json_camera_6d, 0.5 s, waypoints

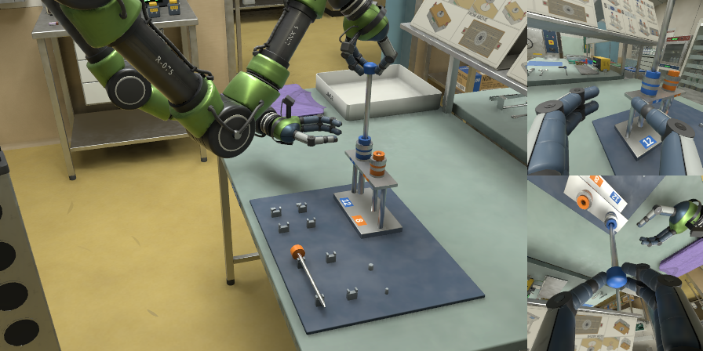R 225 -229 1143, 23 58 78, -85 -27 46, 18, tips 0 -18 145, 12 17 146, -12 17 146. L 171 -104 1332, 96 11 -25, -27 49 -83, 45, tips 0 31 145, 12 -30 146, -12 -30 146. Base. Camera 735, -2 -87 -50
{"right": {"position": [0.225, -0.229, 1.143], "rotation": [-0.479, 0.766, -0.429, -0.846, -0.272, 0.458], "gripper": 0.018, "thumb": [0.000, -0.018, 0.145], "index": [0.012, 0.017, 0.146], "middle": [-0.012, 0.017, 0.146]}, "left": {"position": [0.171, -0.104, 1.332], "rotation": [-0.028, -0.866, -0.500, -0.270, 0.488, -0.830], "gripper": 0.045, "thumb": [0.000, 0.031, 0.145], "index": [0.012, -0.030, 0.146], "middle": [-0.012, -0.030, 0.146]}, "base": [0.000, 0.000, 0.000]}

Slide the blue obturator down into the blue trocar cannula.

{"right": {"position": [0.227, -0.149, 1.189], "rotation": [-0.479, 0.766, -0.429, -0.846, -0.272, 0.458], "gripper": 0.003, "thumb": [0.000, 0.003, 0.135], "index": [0.012, 0.001, 0.140], "middle": [-0.012, 0.000, 0.139]}, "left": {"position": [0.171, -0.104, 1.332], "rotation": [-0.028, -0.866, -0.500, -0.270, 0.488, -0.830], "gripper": 0.045, "thumb": [0.000, 0.031, 0.145], "index": [0.012, -0.031, 0.147], "middle": [-0.012, -0.031, 0.147]}, "base": [0.000, 0.000, 0.000]}
